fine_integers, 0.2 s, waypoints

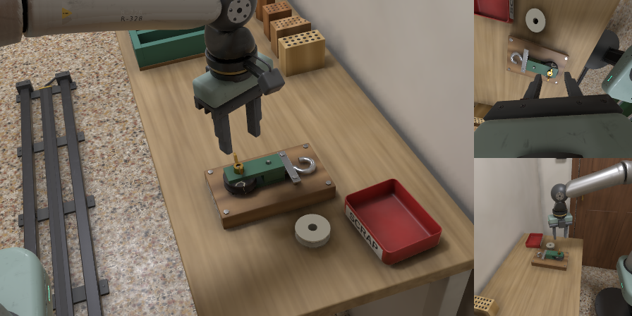R 510 81 1005, 0 -1 -100, -92 -40 1, 46. Camera 360 -542 1552, 16 72 -68, 95 -29 -8
51019,8070,100523,26202,-17193,31,4556

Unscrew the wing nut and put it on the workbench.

51496,10248,99223,25236,-18690,-67,4556
